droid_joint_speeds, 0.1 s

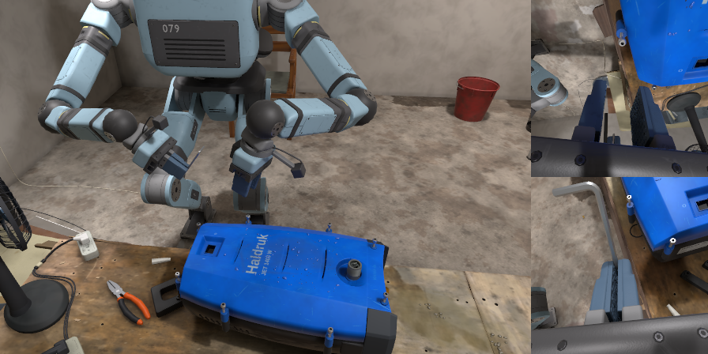R joints 51 15 -58 90 -107 55 -26, 616 81 234, 14 81 -57, 99 -17 0, 3. L joints 55 34 -47 87 -107 98 -73, 661 242 237, -3 -28 -96, 92 -38 9, 28. Torso joints 151. Camera 1342 374 742, -81 -10 -57, -12 99 -1

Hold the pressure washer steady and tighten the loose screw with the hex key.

[0.04, -0.19, -0.04, -0.17, -0.08, -0.03, 0.03, 1.00, 0.04, 0.05, 0.07, 0.04, 0.35, -0.03, -1.24, 0.70, 0.003]
